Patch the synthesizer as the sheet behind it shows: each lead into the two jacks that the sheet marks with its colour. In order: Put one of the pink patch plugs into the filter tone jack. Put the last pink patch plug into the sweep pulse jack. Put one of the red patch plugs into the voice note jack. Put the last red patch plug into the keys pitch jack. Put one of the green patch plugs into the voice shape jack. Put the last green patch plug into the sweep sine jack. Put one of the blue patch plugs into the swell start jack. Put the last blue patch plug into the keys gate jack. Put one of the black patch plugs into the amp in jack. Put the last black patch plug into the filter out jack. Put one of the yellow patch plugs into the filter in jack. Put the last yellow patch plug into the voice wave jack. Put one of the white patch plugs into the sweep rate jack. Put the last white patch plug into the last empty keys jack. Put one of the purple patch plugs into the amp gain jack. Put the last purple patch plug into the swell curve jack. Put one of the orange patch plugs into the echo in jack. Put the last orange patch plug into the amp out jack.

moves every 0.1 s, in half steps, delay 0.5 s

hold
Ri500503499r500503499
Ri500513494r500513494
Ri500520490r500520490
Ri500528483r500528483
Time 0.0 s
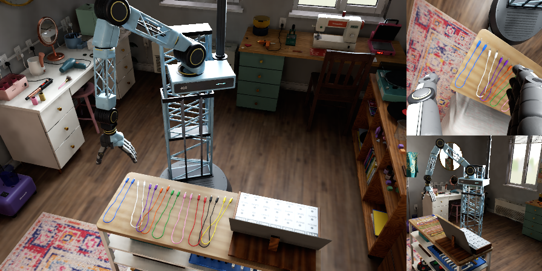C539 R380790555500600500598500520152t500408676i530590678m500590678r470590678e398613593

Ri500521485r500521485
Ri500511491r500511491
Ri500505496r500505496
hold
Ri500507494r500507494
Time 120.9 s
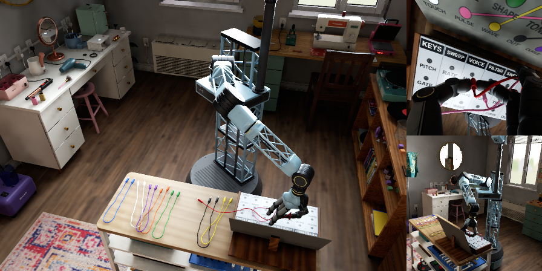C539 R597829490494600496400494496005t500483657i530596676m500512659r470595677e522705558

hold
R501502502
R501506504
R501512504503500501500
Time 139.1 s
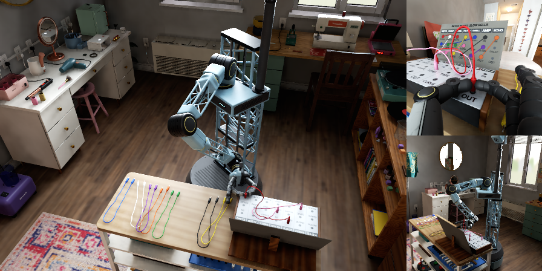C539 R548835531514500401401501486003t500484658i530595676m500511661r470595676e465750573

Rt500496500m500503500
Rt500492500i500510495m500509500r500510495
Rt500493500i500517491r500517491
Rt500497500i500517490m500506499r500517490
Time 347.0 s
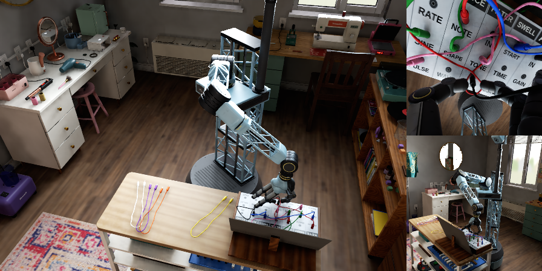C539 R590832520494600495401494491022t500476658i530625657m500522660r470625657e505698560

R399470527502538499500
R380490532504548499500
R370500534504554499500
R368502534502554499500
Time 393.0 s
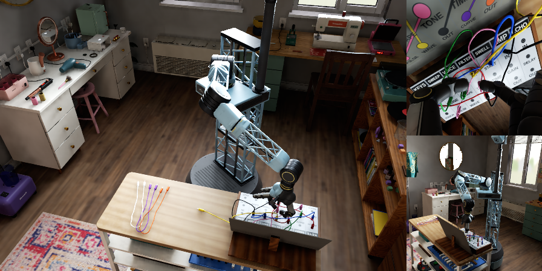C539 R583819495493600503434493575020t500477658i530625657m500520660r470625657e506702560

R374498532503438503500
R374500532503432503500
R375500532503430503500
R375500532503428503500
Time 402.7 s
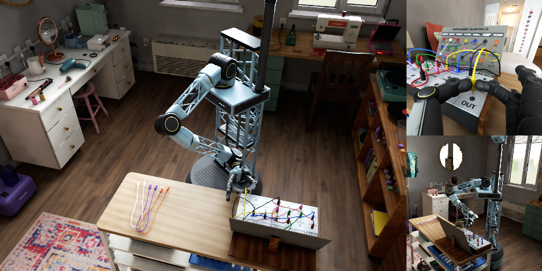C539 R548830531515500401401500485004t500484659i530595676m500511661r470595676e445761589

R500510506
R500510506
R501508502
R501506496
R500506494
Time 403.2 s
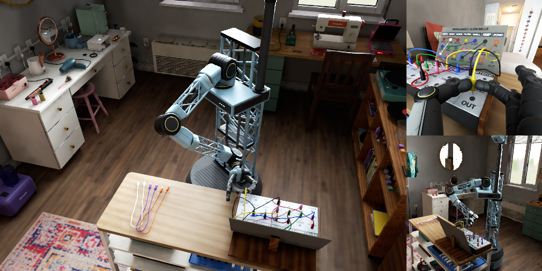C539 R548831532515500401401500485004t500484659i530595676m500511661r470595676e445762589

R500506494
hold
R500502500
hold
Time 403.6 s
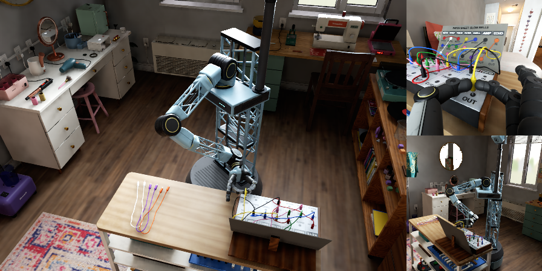C539 R548832532515500401401500485004t500484659i530595676m500511661r470595676e446763590

R501504502
R501506502
R500508500
R500508500
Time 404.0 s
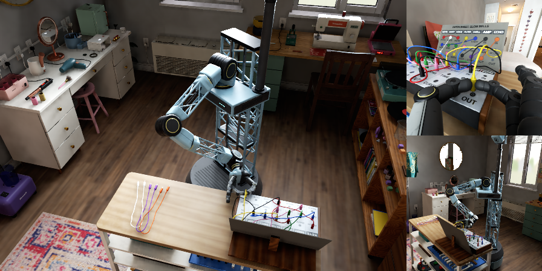C539 R548834531515500401401500485004t500484659i530595676m500511661r470595676e446763589

R501508502
hold
hold
R500502500
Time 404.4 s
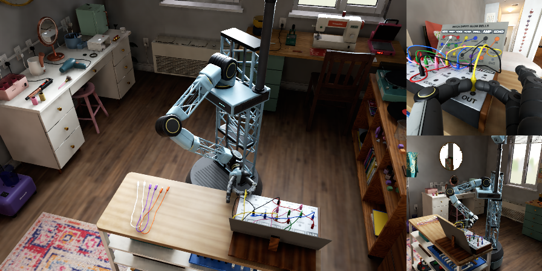C539 R548834531515500401401500485004t500484659i530595676m500511661r470595676e446764590

hold
hold
hold
Rt500513491m500478485
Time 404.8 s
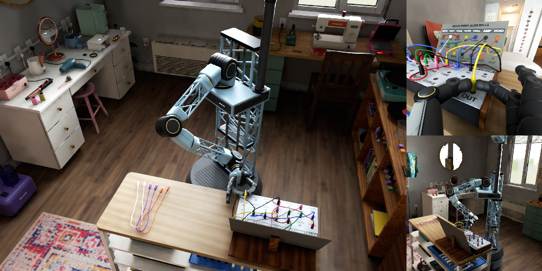C539 R548835531515500401401500485004t500484659i530595676m500511661r470595676e447765590

Rt500505497m500492496
Rt500499500m500500501
Rm500501500
R500500500t500499500
Rt500498500m500502499
Rt500496500i500502499m500504500r500502499
Rt500494500i500511494m500507500r500511495
Rt500494500i500518490m500507500r500520489
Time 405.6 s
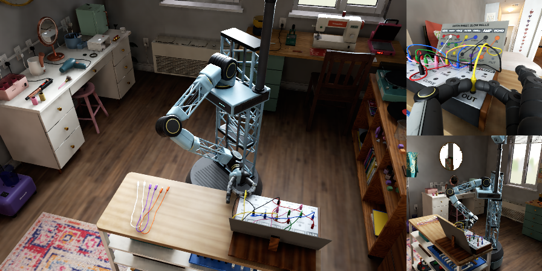C539 R548835532515500401401500485005t500484659i530595676m500511661r470595676e447765590

Rt500497499i500519488
Ri500517488r500515490
Ri500512491r500512491
Ri500508494r500509493
R500500500504500499500i500504497m500500499
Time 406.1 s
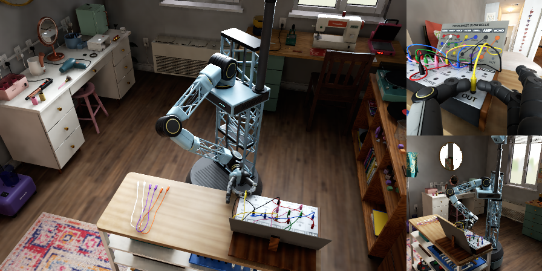C539 R548835531515500401401500485012t500480659i530598675m500516661r470598674e447765590

R500500500509500501500r500503498
R499498498520502503500
R499498498532502506500i500501499
R501496497541502507500
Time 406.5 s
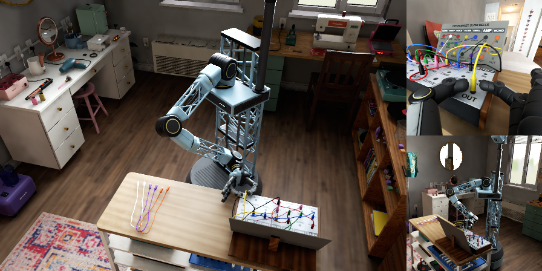C539 R548835531515500401401500485020t500477658i530621660m500520661r470619662e447765590

R501496497545502507500r500502498
R501498497547502507500i500502498
R499498498548502508500
R499498498548500508500
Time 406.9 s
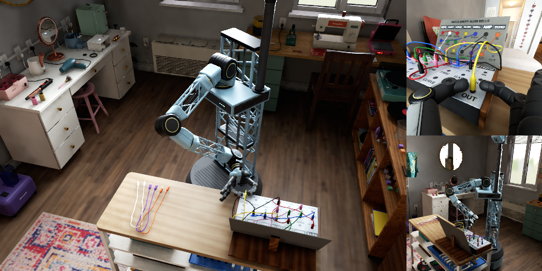C539 R548835531514508401401500486020t500477658i530624658m500520660r470624657e445762590

R501496497548500508500
R501496497548500508500
R501498496548502508500
R499498496546502509500
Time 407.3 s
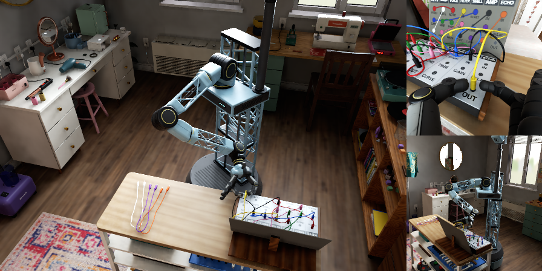C539 R548836531511542410401500488020t500477658i530623658m500520660r470623659e442743586

R499498498546500509500
R499498496543500508500
R500496494541500509500e545426482
R500496494541502509500e529464487
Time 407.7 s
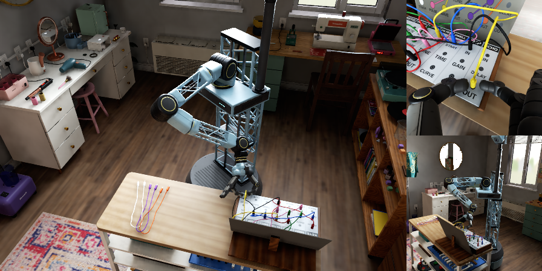C539 R548836531508567426401498488020t500477658i530623659m500520660r470623659e445728583

R501498496541502509500e512506492
R497502497543500508500e509526490
R497502497543500508500
R501500496537500508500
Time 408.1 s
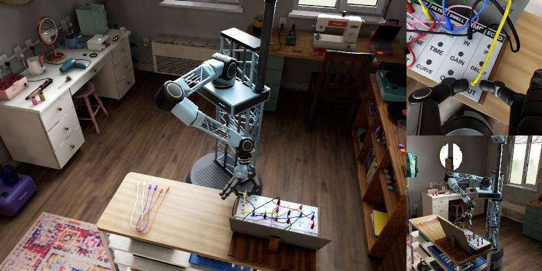C539 R548836531502589454401496488020t500477658i530623659m500520660r470623659e455705577

R501498497525500506500
R500500500514500503500
hold
hold
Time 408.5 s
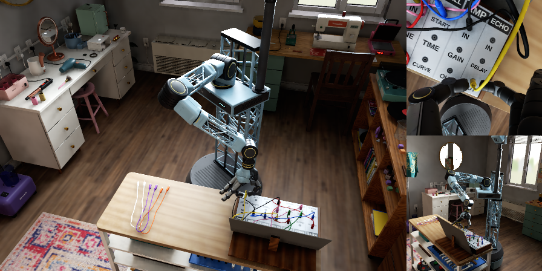C539 R548836531497598483401495487020t500477658i530623659m500520660r470623659e459707575

R498500501500500500500
hold
hold
hold
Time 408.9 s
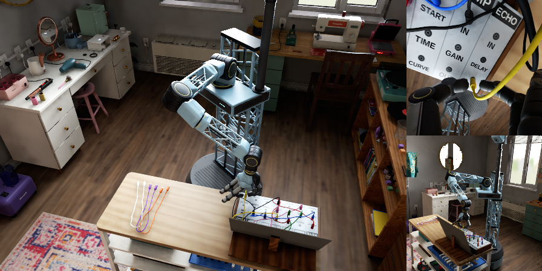C539 R548836531494600498401494486020t500477658i530623659m500520660r470623659e462707573

hold
R500502500
Rt500502500i500502498m500498500r500502498
Rt500505500m500495500
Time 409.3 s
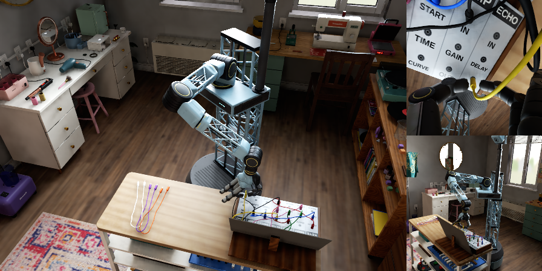C539 R548836531494600499401494486020t500477658i530623659m500520660r470623659e462708573

hold
Rt500504500m500495500
Rt500503500m500495500
Rt500499500m500499500
Rt500506496i500501499m500488493r500501499
Rt500513491i500497502m500478485r500497502
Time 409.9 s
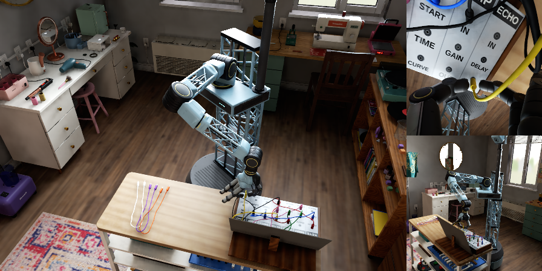C539 R548836531494600499401494486016t500479658i530622659m500518660r470622659e462708573

Rt500519488i500493505m500471479r500493505
R500494500i500492506m500473481r500492506
R500490500t500520488i500495504m500472480r500495504
R498484501i500498501r500498501
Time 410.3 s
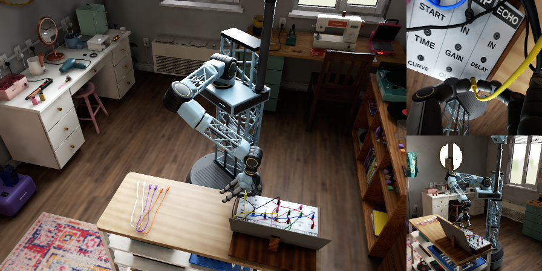C539 R548836531494600499401494486010t500481658i530622659m500514660r470622659e462708573

R498480501m500471480
R499480503
R501478502i500502498r500502498
R502456499
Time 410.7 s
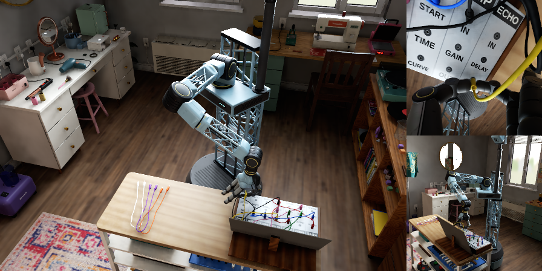C539 R548836531494600499401494486006t500483657i530609670m500512659r470609670e462708573

R500432500
R500416500500506500500
R504414501500516500500
R518426496500534500500
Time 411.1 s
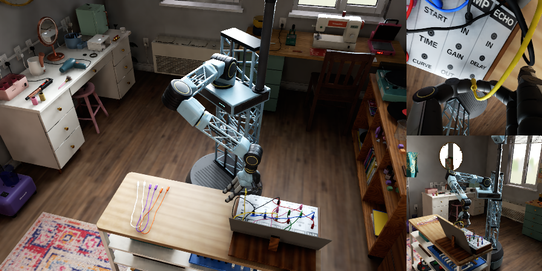C539 R548832531494600499401494486005t500484657i530604673m500512659r470604673e462705573

R537446491500550500500
R560470485500562500500
R577488479499568498500
R587498475497570499500e574510463
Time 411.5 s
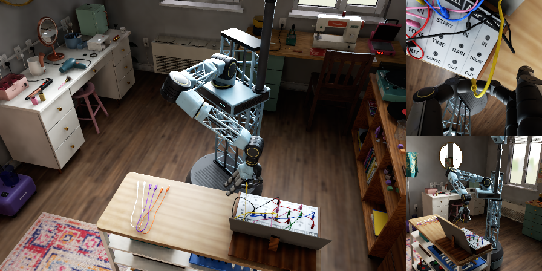C539 R548815531494600499401493491005t500484657i530602674m500512659r470602674e460693577

R589500475498570501500
R591500476498570501500
R591498476498570501500
R589500477498570501500
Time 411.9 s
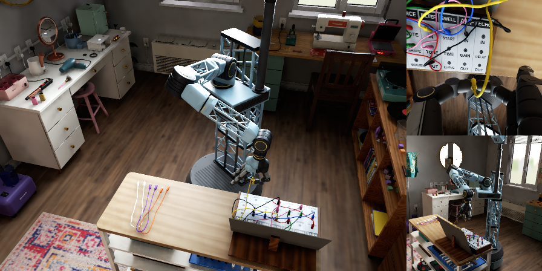C539 R558807528494600501404494528005t500484657i530602674m500512659r470602674e467689575

R589500477496566501500
R589500477496554499500
R584506479497538499500
R563522482500520500500
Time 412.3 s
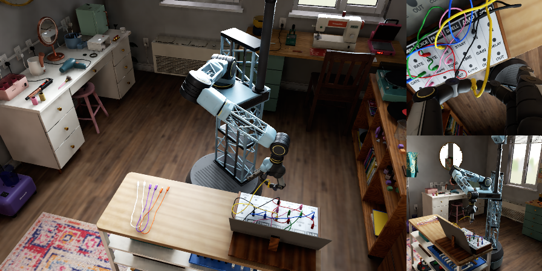C539 R579808522494600503436494577005t500484657i530602674m500512659r470602674e489691566

R543542489500508500500
R521562494
R506576498
R500574500497498499500
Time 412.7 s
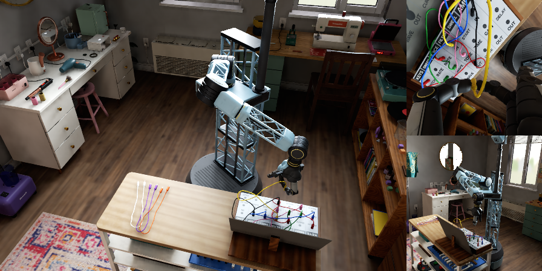C539 R596808518494600504469494595005t500484657i530602674m500512659r470602674e503692562

R498564501
R498542501
R498522501
hold
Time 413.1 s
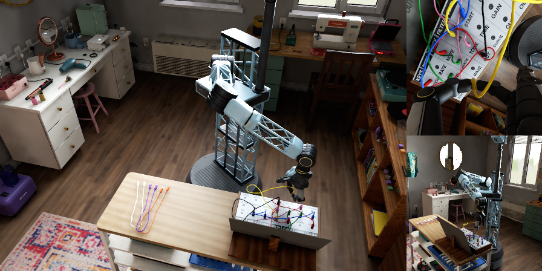C539 R604818515494600505476494597005t500484657i530602674m500512659r470602674e514700559

hold
R500500500
hold
hold
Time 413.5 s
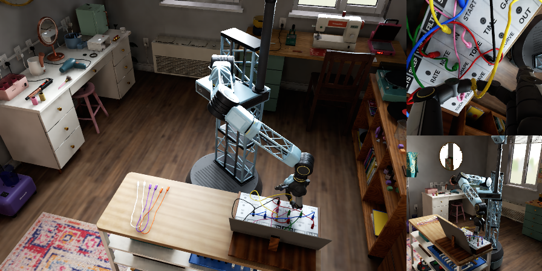C539 R604830515495600504475495597005t500484657i530602674m500512659r470602674e516708558

R499502503
R499506504501500502500
R499512504
R499516504
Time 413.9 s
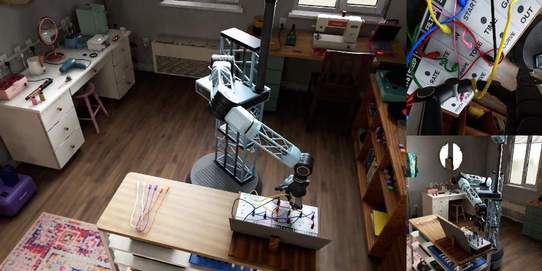C539 R604831515495600504475495597005t500484657i530602674m500512659r470602674e516708558

R499514503
R498512501
R500508500
hold
R500502500m500469479
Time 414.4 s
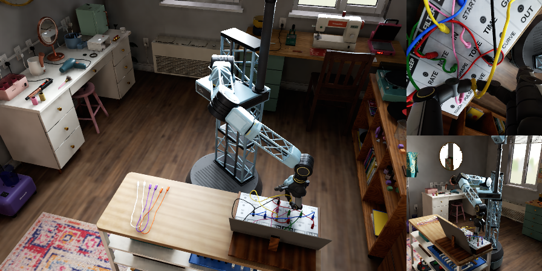C539 R604833516494600504475494597005t500484657i530602674m500512659r470602674e517709558

hold
hold
hold
R500504500
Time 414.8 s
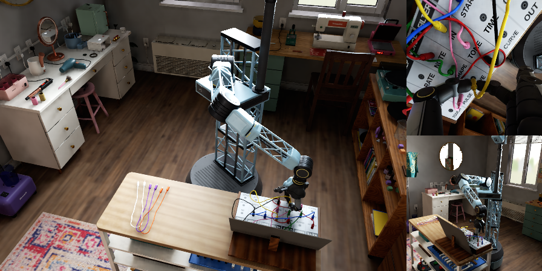C539 R604835516494600504475494597005t500484657i530602674m500512659r470602674e517711557

R500510500
R500514500
R499516498
R499516498
R499518498
R499522498
R499522498
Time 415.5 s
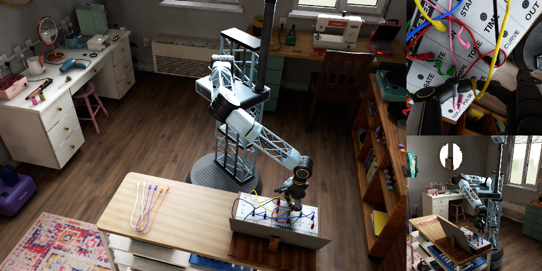C539 R604836516494600504475494597005t500484657i530602674m500512659r470602674e517711557

R499522498
hold
R500514500
R498506501
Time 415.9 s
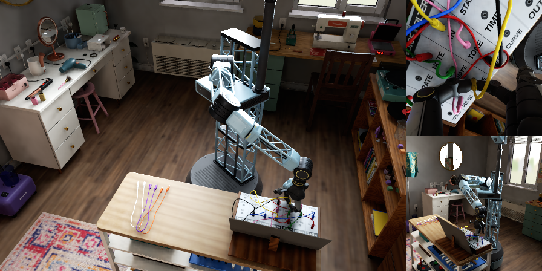C539 R604838516494600504475494597006t500484657i530602674m500513659r470602674e518712557

R498504501
R498502501t500519489i500506497m500469479r500506497
Rt500513493i500509494m500477486r500509494
Rt500502498i500514490m500494496r500514490
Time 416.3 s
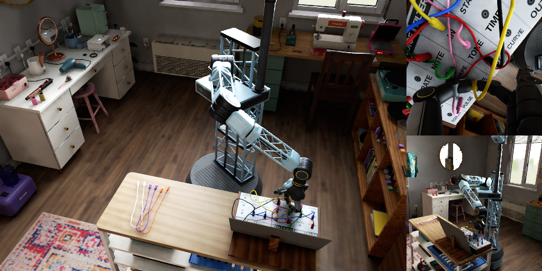C539 R604838516494600504475495597006t500484656i530602674m500513659r470602674e518713557

Rt500494501i500518486m500506500r500518486
R500502500t500493501i500515488m500508501r500515488
Rt500493501m500509501
Rm500505501
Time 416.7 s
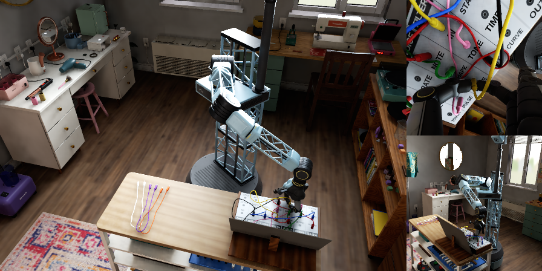C539 R604838516494600504475494597005t500484657i530604673m500513659r470604673e518712557

Rt500496501m500501501
Rm500499500
hold
Rt500499501
